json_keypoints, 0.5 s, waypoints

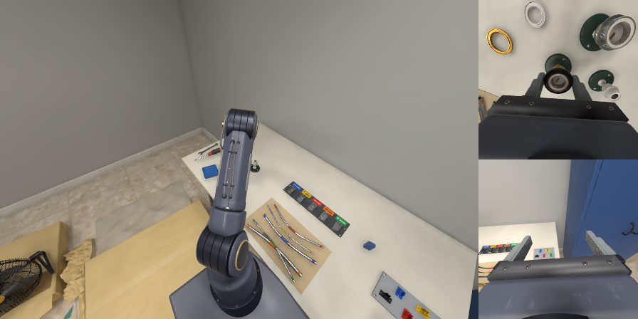R 247 -391 568, 93 -3 -37, 0 -100 9, 110. L 383 550 73, 0 0 -100, 86 52 0, 54. Base. Head 55 45. Camera 18 68 798, 41 58 -71, 82 -58 0
{"right": {"points": [135.4, -386.6, 612.1, 246.9, -325.8, 562.1, 246.8, -455.3, 573.2]}, "left": {"points": [383.0, 549.8, 193.4, 414.8, 568.9, 73.5, 351.6, 530.6, 73.4]}, "base": [0.0, 0.0, 0.000], "head": [0.957, 0.786]}

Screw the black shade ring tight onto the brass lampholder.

{"right": {"points": [135.4, -386.5, 612.1, 246.9, -325.7, 562.2, 246.8, -455.2, 573.3]}, "left": {"points": [382.7, 550.7, 192.9, 419.0, 573.6, 72.9, 346.5, 527.5, 72.9]}, "base": [0.0, 0.1, 0.000], "head": [0.955, 0.786]}
